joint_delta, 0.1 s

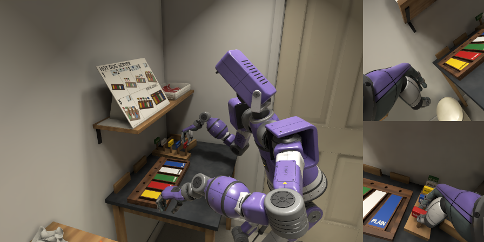R joints 16 27 54 115 49 -90 9, 357 -492 118, 18 30 -94, 86 -52 0, 8, tips 16 34 124, 25 56 126, 5 57 124, -13 56 122. L joints 102 66 -95 124 36 -37 53, 505 147 142, 22 -13 -97, -84 48 -26, 25, tips 15 -27 124, 21 -67 125, 4 -67 126, -13 -67 122. Torso joints 425. Base. Camera 523 907 792, -9 -94 -34, -99 11 -2

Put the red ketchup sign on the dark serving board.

R502506502504503491507492t502531487i495482492m500492496r501495498 L500500500500500500500501t500500500i500501500m500500500 B500500500
